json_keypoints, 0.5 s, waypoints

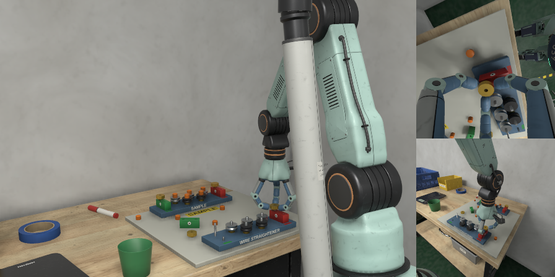R 311 -68 60, 0 0 -100, -64 77 0, 32, tips 0 -24 132, 21 12 133, -21 12 133. Base. Camera -599 803 509, 80 -57 -19, -58 -81 -2
{"arm": {"points": [311.2, -68.6, 179.7, 327.5, -88.2, 59.6, 294.3, -48.3, 59.8], "thumb": [0.0, -24.1, 132.0], "index": [20.5, 12.3, 133.0], "middle": [-20.7, 11.6, 132.6]}, "base": [0.0, 0.0, 0.000]}

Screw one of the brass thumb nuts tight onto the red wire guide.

{"arm": {"points": [311.8, -68.3, 180.3, 329.5, -77.4, 60.2, 292.9, -58.6, 60.4], "thumb": [0.0, -17.9, 132.9], "index": [16.7, 9.5, 133.1], "middle": [-14.5, 8.5, 132.8]}, "base": [0.0, 0.1, 0.000]}
